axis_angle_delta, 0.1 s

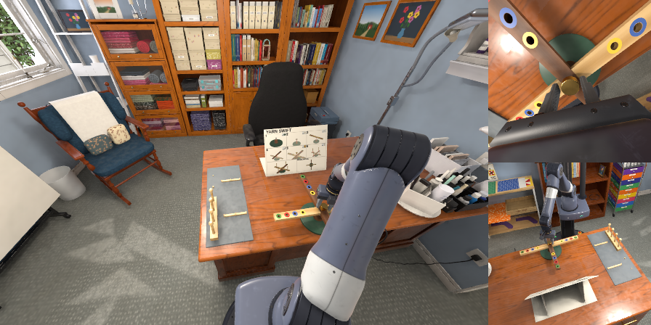R 453 -233 874, 0 0 -100, -28 -96 0, 41. Base. Camera 25 151 1544, 74 -1 -67, -2 -100 0

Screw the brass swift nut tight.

position: 0.0 0.0 0.0; rotation: 0.00 0.00 1.00 22.0
base: 0.0 0.0 0.0
